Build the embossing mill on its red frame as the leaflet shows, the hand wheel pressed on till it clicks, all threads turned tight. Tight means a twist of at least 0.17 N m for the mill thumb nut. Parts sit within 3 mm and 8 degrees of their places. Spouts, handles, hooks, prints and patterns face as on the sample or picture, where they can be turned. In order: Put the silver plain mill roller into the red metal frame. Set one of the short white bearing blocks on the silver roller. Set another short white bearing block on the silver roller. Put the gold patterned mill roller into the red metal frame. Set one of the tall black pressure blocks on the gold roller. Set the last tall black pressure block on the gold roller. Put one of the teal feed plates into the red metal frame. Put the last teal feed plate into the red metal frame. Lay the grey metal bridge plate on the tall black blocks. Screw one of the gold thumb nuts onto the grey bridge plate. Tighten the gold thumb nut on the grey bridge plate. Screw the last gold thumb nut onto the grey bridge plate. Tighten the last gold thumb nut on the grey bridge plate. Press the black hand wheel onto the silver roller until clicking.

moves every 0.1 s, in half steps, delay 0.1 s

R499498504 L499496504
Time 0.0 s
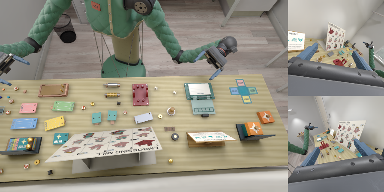C565 R364655352592507461461500408110e300733467 L578660362429507430433467566110e583758465

R500492502 L499492504
R498482502e503486494 L498482502e500484498
R497468504e504470499 L498468502e498468498
R499454504e502458498 L499452504e500456498
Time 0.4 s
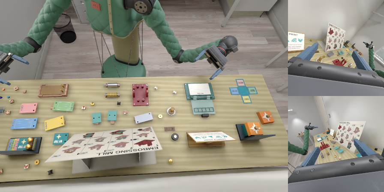C565 R364653352592507461461500408110e300732467 L578659362429507430433467566110e584757464

R499446504e499452492 L499444504e505452495
R499448504e501454492 L500448502e505454493
R498452502e501458494 L500452502e503456494
R498456502e503460496 L497454504e502458498
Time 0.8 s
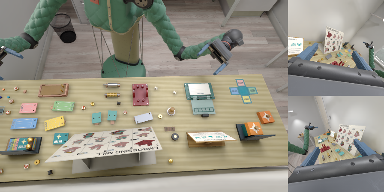C565 R364641352592507461461500408110e300722466 L578647362429507430433467566110e584747464

R499460504e503462496 L497458504e500460500
R499458504e503462496 L499456504e500460498
R497456504e503460496 L499456504e501458496
R498458502e503460496 L500456502e500458498
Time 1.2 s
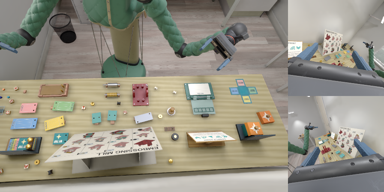C565 R364634352592507461461500408110e300713466 L578639362429507430433467566110e584738464

R500460502e503460496 L498458502e498460498
R499466504e504464499 L497464504e494464501
R497480504e506476501 L499478504e491474503
Le496488501
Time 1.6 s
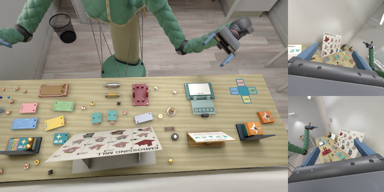C565 R364626352592507461461500408110e300704467 L578631362429507430433467566110e584730464

hold
R500496502
hold
hold
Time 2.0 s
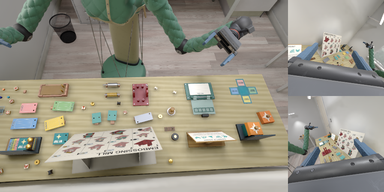C565 R364625352592507461461500408110e300703467 L578630362429507430433467566110e583728465

B500501503
L497496504 B501506514
B502512531
B503518545
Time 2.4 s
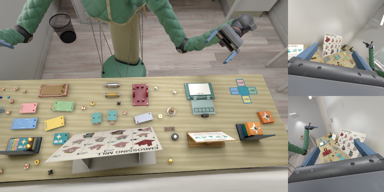C565 R367625350593507463463500407110e302703464 L581630364430507429431467565110e585728467

B503522556
B503525564
B503526567
B503524561
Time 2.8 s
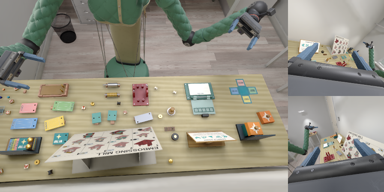C565 R404625333597507479479500402110e321703435 L613630383442507419422467552110e599728485

B503521555
B502516543
B502510526
hold
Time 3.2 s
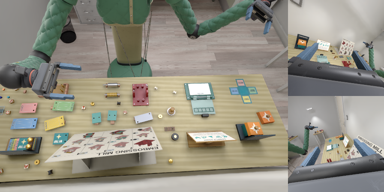C565 R445625324600507496496500400110e343703411 L643631408457507410414466538110e611728505

hold
hold
hold
hold
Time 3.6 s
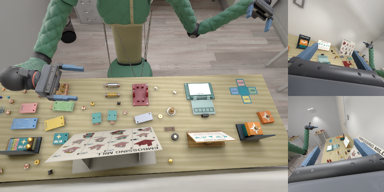C565 R446625323600507496496500400110e346703409 L643630409458507410413467538110e612728507

hold
hold
hold
hold
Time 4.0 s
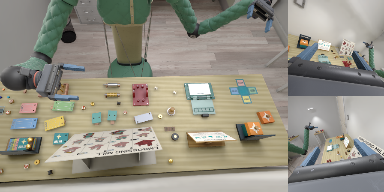C565 R447625323600507496496500400110e346703408 L644630409458507410414467538110e612728507

hold
E496500
E476501
E446503
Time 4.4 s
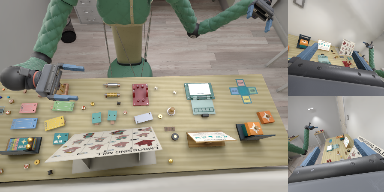C565 R447625323600507496496500400110e346703408 L643630409458507410414467538110e612728507

E419505
E408506
E420505
E449503
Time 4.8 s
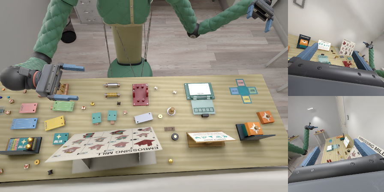C565 R447625323600507496496500400110e346703408 L643630409458507410414467538110e612728507

hold
hold
hold
hold
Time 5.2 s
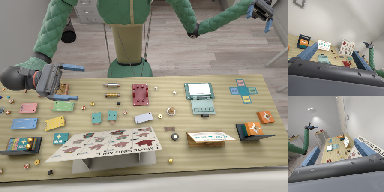C565 R447625323600507496496500400110e346703408 L644630409458507410414467538110e612728507

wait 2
R501516514499500508460
R506540529497502520460
R509566547496504534460
R512588561495504544460
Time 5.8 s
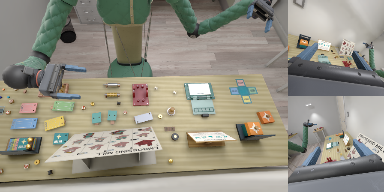C565 R448629326599514496496499400093e343702410 L644630409458507410414467538110e612728507

R513602567492504550468
R513606569492506552500e450470524
R513606569492506554500e461472517
R511606571492504554500e469472508
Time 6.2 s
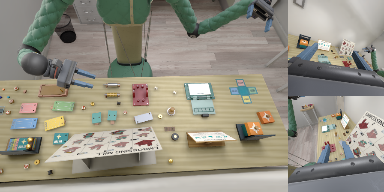C565 R451651340587548490493491401039e329696418 L643630409458507410414467538110e612728507

R509606571494504554500e480476499
R509608573494504556500e495484490
R509604573492504556500e511494481
R507600571492504554500
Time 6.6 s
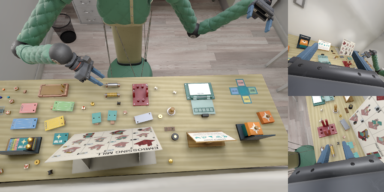C565 R454672353565575485495485401039e324691419 L644630409458507410414467538110e612728507

R507600571492504554500
R509600571492504556500
R507594567494504552500e549510455
R506586561495504546500e538482445
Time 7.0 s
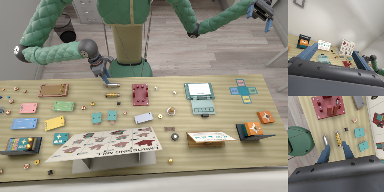C565 R456698370524594477500476403039e331693413 L644630409458507410414467538110e612728507

R501568536496504530500e516464451
R499552514e500466472
R498528504502500502500e495482490
hold
